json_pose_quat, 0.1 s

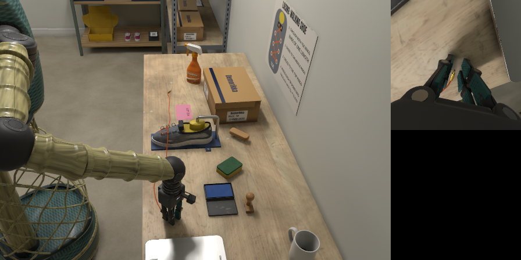R 282 -813 21, -1 1 -100, -99 -17 0, 20. Base. Camera -181 -1414 1032, 53 57 -63, 75 -66 4
{"arm": {"position": [0.282, -0.813, 0.021], "rotation": [0.000, -0.766, 0.643, 0.004], "gripper": 0.020}, "base": [0.000, 0.000, 0.000]}

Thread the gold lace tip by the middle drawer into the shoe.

{"arm": {"position": [0.282, -0.810, 0.024], "rotation": [0.007, -0.766, 0.643, 0.009]}}
